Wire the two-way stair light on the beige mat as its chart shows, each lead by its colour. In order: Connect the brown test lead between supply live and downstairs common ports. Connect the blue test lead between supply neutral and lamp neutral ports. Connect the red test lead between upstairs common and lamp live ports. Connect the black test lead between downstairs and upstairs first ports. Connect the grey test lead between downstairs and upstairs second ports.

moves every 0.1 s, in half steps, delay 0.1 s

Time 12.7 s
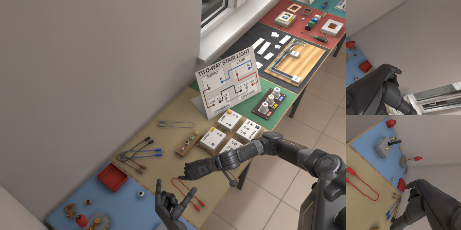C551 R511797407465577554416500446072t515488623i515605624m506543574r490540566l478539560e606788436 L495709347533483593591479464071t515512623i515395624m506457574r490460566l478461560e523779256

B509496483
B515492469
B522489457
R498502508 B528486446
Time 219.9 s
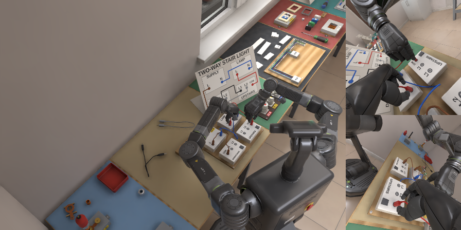C551 R601822498500600500421500439011t515529625i515565625m507544574r490540566l479539560e681781473 L571822498500600500421500439009t515471624i515436625m507457574r490459565l479460560e512781418

R496400465512504508500e525460495 L481398457499486498500
R469394472523508515500 L458382452497474495500
R438410486534512520500 L437388452493462494500
R415438500543516525500 L419402457492452491500
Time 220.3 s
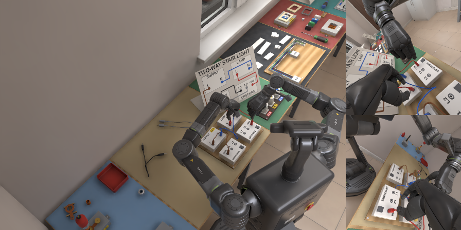C551 R600806493495600508419501441011t515529625i515565625m507544574r490540566l479539560e685775472 L568805491501600499426500432009t515471624i515436625m507457574r490459566l479460560e503773415

R403460511546516528500 L409418461491448489500e433456451
R399478516547516531500 L403432463491444487500
R394490519545516530500 L401442462493442488500
R401498519540514527500 L398454464495440488500
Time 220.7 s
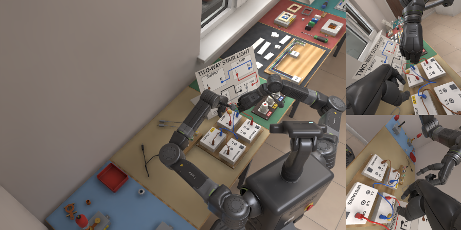C551 R582797496481591538413502450011t515529625i515565625m507544574r490540566l479539560e681775474 L552788483509600496453501412009t515471624i515436625m507457574r490459566l479460560e490765405

R416504517530510519500 L396464465496440486500
R442506512519506512500 L396474465496440486500
R472506504 L398482465498440485500e454494430
L400492466500440485500e458496429
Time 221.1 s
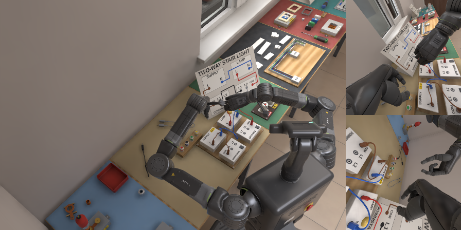C551 R565797500473578557410500457011t515529625i515565625m507544574r490540566l479539560e672779477 L532781477519598499492500400009t515471624i515436625m507457574r490459566l479460560e479762392

L400498466502438486500
L401506467504438487500
L401512469504438487500
R500498500 L403520469505438489500
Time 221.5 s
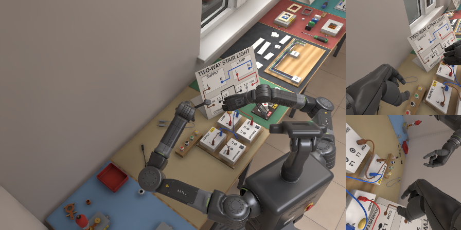C551 R564797500472577558410499457011t515529625i515565625m507544574r490540566l479539560e672779478 L513780471527596510533501406009t515471624i515436625m507457574r490459566l479460560e471763378

L403526469505438489500
L407532470509438490500
L409538471509438490500e489518447
L410546471511438491500l500501500e491518452
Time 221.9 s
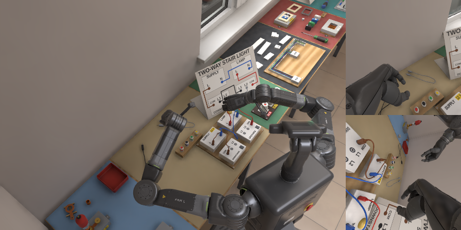C551 R564797501472577558410500457011t515529625i515565625m507544574r490540566l479539560e672779478 L494785466527593526569500427009t515471624i515436625m507457574r490459566l479460560e467766367

L410552473512438493500
L412564474512440493500
L413568476512440495500
L418578480511442497500
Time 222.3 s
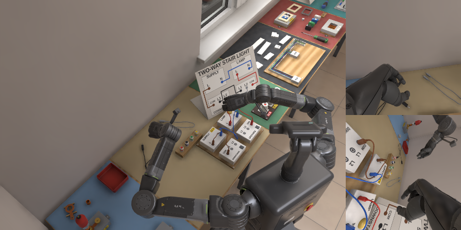C551 R564797501472577558410500457011t515529625i515565625m507544574r490540566l479539560e672779478 L476795462518589543592500461009t515471624i515436625m507457574r490459566l478461560e466771358

L422588483513444500500
L426600489513448500500e508540500
L431610494513452500500e511544512
L445602502508462500500e513542520
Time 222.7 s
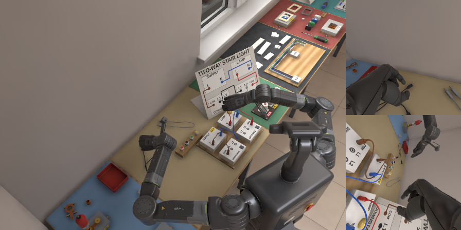C551 R564797501472577558410500457011t515529625i515565625m507544574r490540566l479539560e672779478 L459812459501584553600500497009t515471624i515436625m507457574r490459566l478461560e467779356

L464588510504476501500
L482556511
L494526507
L500504500502500501500
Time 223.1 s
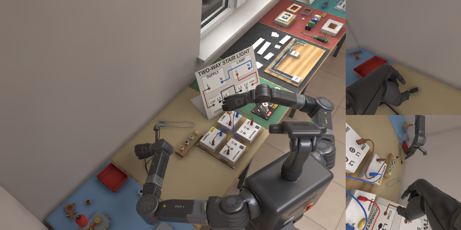C551 R564797501472577558410500457011t515529625i515565625m507544574r490540566l479539560e672779478 L450830461491582556599500516009t515471624i515436625m507457574r490459566l478461560e469786360

hold
hold
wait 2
R503498497 L502498501
R505498497 L504498501
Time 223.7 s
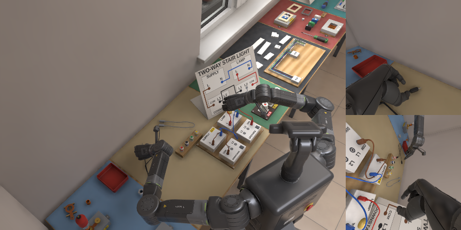C551 R564797501472577558410500457011t515529625i515565625m507544574r490540566l479539560e672779478 L450831461491582557599500516009t515471624i515436625m507457574r490459566l478461560e470786360

hold
hold
hold
L498514508
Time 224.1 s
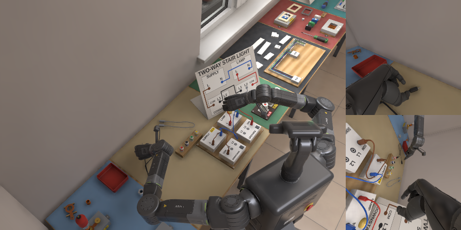C551 R564797500472577558410500457011t515529625i515565625m507544574r490540566l479539560e672779477 L450831461491582557599500516009t515471624i515436625m507457574r490459566l478461560e470787360

L494530519498498499500
L495542525
L496540526
L496532522
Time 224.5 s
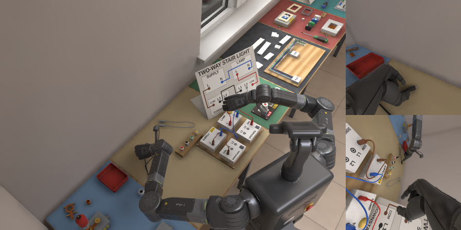C551 R564797501472577558410500457011t515529625i515565625m507544574r490540566l479539560e672779477 L449837465491583556599500516009t515471624i515436625m507457574r490459566l478461560e471789364

L497522516
L499514510
L501510504
hold
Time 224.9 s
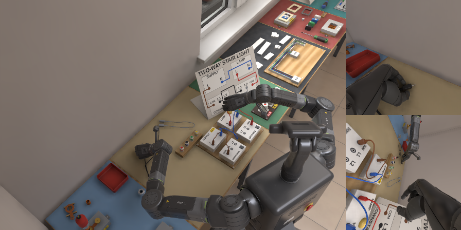C551 R564797500472577558410500457011t515529625i515565625m507544574r490540566l479539560e672779477 L448841468491582556599500517009t515471624i515436625m507457574r490459566l478461560e473792367

R501498498
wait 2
Rt500497500i500504500 Lt500496500i501504500
hold
Rt500497500
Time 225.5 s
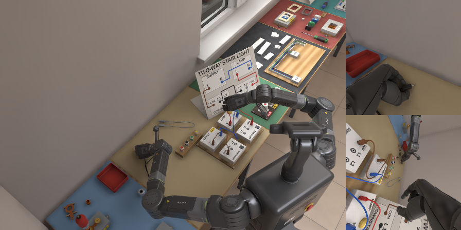C551 R564797500472577558410500457012t515528625i515566625m507544574r490540566l479539560e672779477 L448841468491582556599500517008t516470624i515437625m507457574r490459566l478461560e473792368

Lt499496500i500504500
Lt499496500i500504500
Li500504500
Lt498495500i500505500
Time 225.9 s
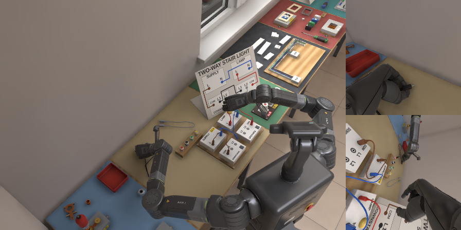C551 R564797500472577558410500457016t515526625i515568625m507544574r490540566l479539560e672779477 L449841469491582556599500517002t516467625i516441626m507457574r490459566l478461560e474792368

Lt499496499i501504499
Lt500489496i502510496m500500498r500500498l501499498
Lt501482493i503516493m500500497r500500497
L501488498t500481493l501499497e496488501
L503460497i502516494m500500497r500500497
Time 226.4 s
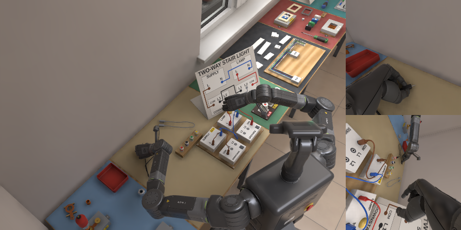C551 R564797500472577558410500457016t515526625i515568625m507544574r490540566l479539560e672779477 L449841469491582556599500516000t517465624i516443625m507456572r490459564l479460558e474792368

L510428495496508507500t500485495i502513495m500500497r500500497l500500498
L522406490488522519500t500490497i501508497m500500497l500500498
L531402488480534534500t501493498i501507498m500500497r500500497l500500498
L535410487476542539500m500500497l500499498e482452482
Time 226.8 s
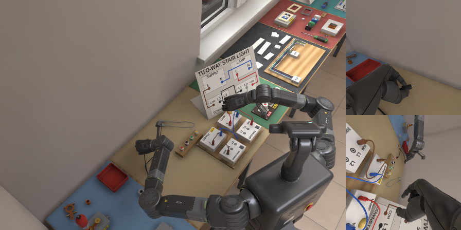C551 R564797500472577558410500457016t515526625i515568625m507544574r490540566l479539560e672779477 L451828467489584553599508508000t515465624i516443625m507456569r490460561l479460555e471787366

L534422489475546543500t501491497i502509497m500500497r500500497l500499498
L531432488475548543500t501493498i502508497m500500497l500499498
L533440489475548543500i501508497m500500497r499499498l500499498
L533442487475546543500t501492498m500499498
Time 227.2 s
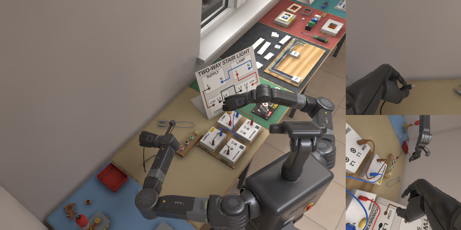C551 R564797500472577558410500457016t515526625i515568625m507544574r490540566l479539560e672779477 L457814465479588542590534474001t516465624i517443625m507456565r490460558l479459553e468778362

L533444487475548543500
L533446489475548543500i501507498r500499499e491462474
R491496489 L531448488475548543500e491460472
R471494473502496501500 L533450489475548543500
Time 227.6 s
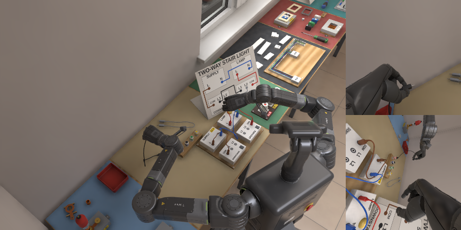C551 R564797500472577558410500457016t515526625i515568625m507544574r490540566l479539560e672779477 L463803463466587536564550442001t516465624i516442625m507455564r490458557l478458552e466772357

R440494449502492501500 L531450486475548543500
R413496428502486501500 L531450486475546543500
R395500412502482501500 L531450486475546543500
R390504407502478501500e394510514 L533450487473548542500
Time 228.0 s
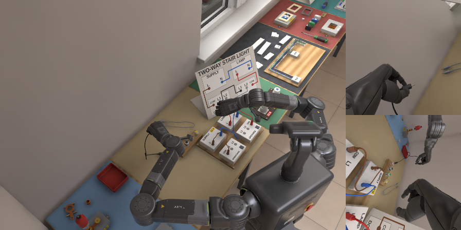C551 R551797490468576557413500452016t515526625i515568625m507544574r490540566l479539560e663781480 L468794461453581535527551418001t516465624i516442625m507455564r490458557l478458552e465765352

R390506407501476502500e389508507 L534448485473548542500
R391510409501474502500 L536446484474548545500i501509497r500499499
R393518412503474503500 L536446484474548545500t500493498i501508497
R392524414503474503500 L537442482475548543500
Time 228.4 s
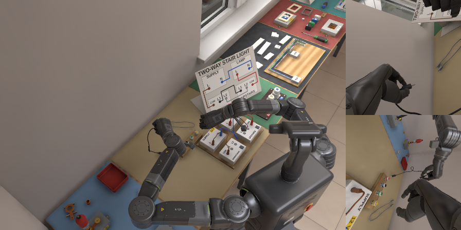C551 R529799473459575552421500438016t515526625i515568625m507544574r490540566l479539560e641783482 L474784458442572538486537408001t516465624i516442625m507455564r490458556l478458552e465759347

R392532416503474503500 L539438482475548543500t500492497i501509497
R393540418501476502500 L544434480475546543500t500492498i501508498
R394552429501478502500 L543434481476542539500t500490497i501509497e507452492
R397566440501480502500 L538442484481532530500t500492498i501508498
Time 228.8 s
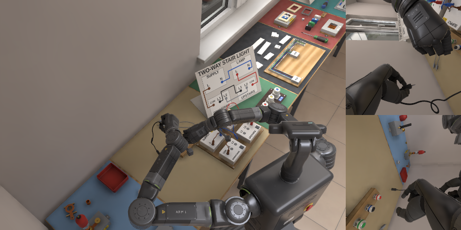C551 R507805456451574546433500426016t515526625i515568625m507544574r490540566l479539560e620786477 L481772455436561546451513414001t516465624i516442625m507455564r490457556l478458552e466752343

R409572461501486502500 L528458490488522519500i501509497
R432566484501492502500 L516480494i501508498m500500499l500500499
R460546503 Li501508497
R484522506
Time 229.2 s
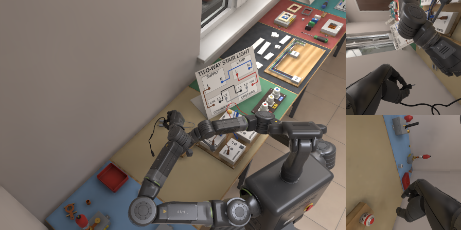C551 R490819449446573542439501421016t515526625i515568625m507544574r490540566l479539560e604791469 L485765453435558550439500421001t516465624i516442626m507455563r490457556l478458551e466746342

R499504504
hold
hold
hold
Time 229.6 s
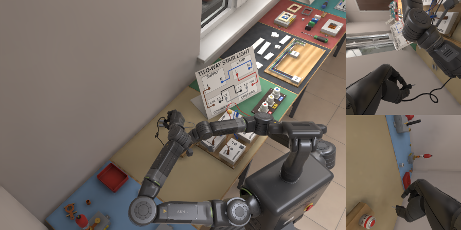C551 R489820450446573542439500421016t515526625i515568625m507544574r490540566l479539560e603792467 L485765453435558550439500421001t516465624i516443625m507455563r490457556l478458551e467746342

hold
hold
hold
hold
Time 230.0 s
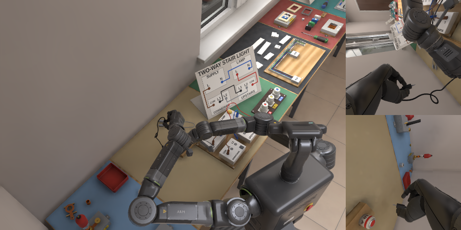C551 R489820450446573542439500421016t515526625i515568625m507544574r490540566l479539560e603792467 L485765453435558550439500421001t516465624i516443625m507455563r490457556l478458551e467746342

hold
L502496499
hold
hold
